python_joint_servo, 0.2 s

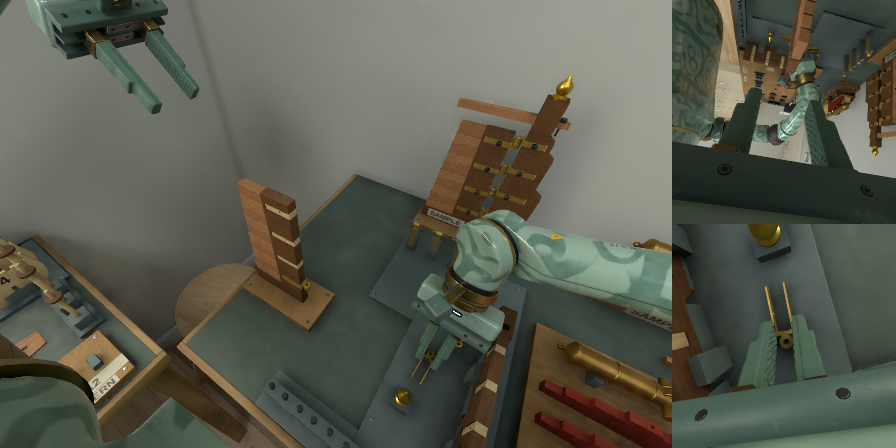R joints 99 13 -108 91 -94 88 -125, 401 -10 17, -42 7 -91, 18 98 -1, 16. L joints 95 82 -47 97 -93 137 71, 386 371 357, -5 -70 -71, 100 -7 0, 40. Torso joints 238. Base. Camera 181 39 485, 62 34 -71, 48 -88 0
right.servo_j([1.725, 0.229, -1.884, 1.581, -1.632, 1.537, -2.175])
right.gripper.move(0.016)
left.servo_j([1.655, 1.437, -0.823, 1.686, -1.615, 2.398, 1.235])
left.gripper.move(0.040)
torso.move(0.238)
base.move(0.000, 0.000, 0.000)

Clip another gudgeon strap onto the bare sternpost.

right.servo_j([1.729, 0.229, -1.882, 1.583, -1.630, 1.540, -2.175])
right.gripper.move(0.000)
